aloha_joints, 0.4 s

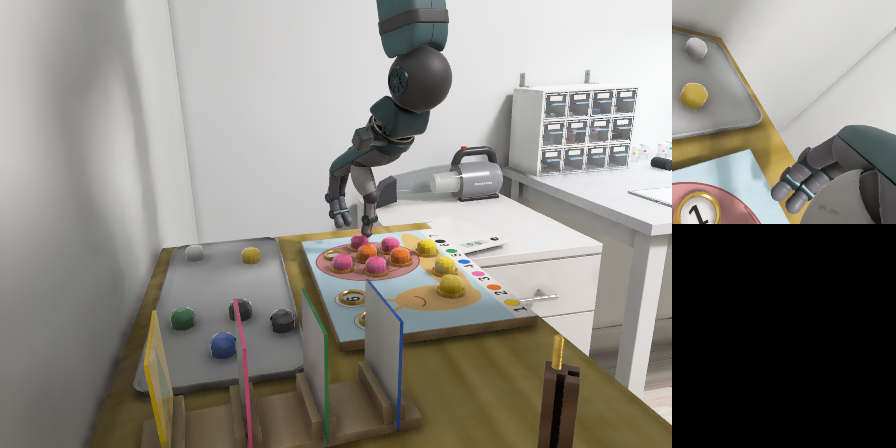R joints 49 82 108 -48 0, 353 -318 852, 1 -1 -100, 65 -76 2, 42, tips 15 19 124, 21 75 125, 4 76 125. Torso joints 919. Camera 323 413 1085, 7 -95 -30, -100 -7 -4
[0.861, 1.428, 1.892, -0.842, 0.002, 0.43, 0.015, 0.019, 0.124, 0.021, 0.075, 0.125, 0.004, 0.076, 0.125, 0.919]

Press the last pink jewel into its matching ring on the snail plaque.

[0.874, 1.439, 1.825, -0.785, -0.001, 0.44, 0.015, 0.018, 0.124, 0.021, 0.075, 0.125, 0.004, 0.076, 0.125, 0.919]
